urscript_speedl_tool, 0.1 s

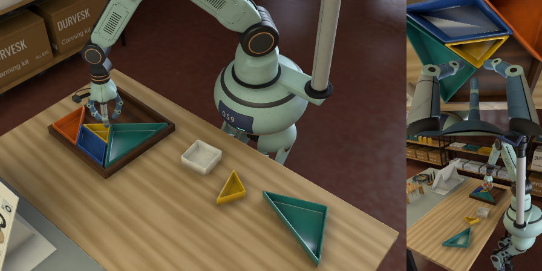R -314 1051 1163, 0 99 -10, -16 10 98, 40, tips 0 -29 146, 24 14 147, -24 14 147. Base. Camera 1130, 0 70 72, 100 -1 0

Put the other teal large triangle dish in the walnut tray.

speedl(in_tool([-0.180, -0.184, 0.009, 0.15, -0.07, -1.22]), a=5)
rq_move(182)
set_thumb([0.000, 0.000, 0.000])
set_index([0.000, 0.000, 0.000])
set_middle([0.000, 0.000, 0.000])
set_base([0.000, 0.000, 0.00])
